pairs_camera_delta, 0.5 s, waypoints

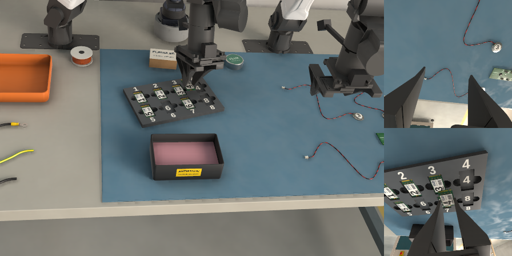R -7 -111 1166, -6 91 42, 89 -14 43, 21. L 304 -83 1093, -10 73 67, 99 -1 16, 75. Camera 748, 13 -73 -67

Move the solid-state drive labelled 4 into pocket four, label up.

R: position x=+21 y=-11 z=+28 rotation rx=+0.1 ry=-1.6 rz=+1.4 grip=-1 | L: position x=+0 y=+0 z=+0
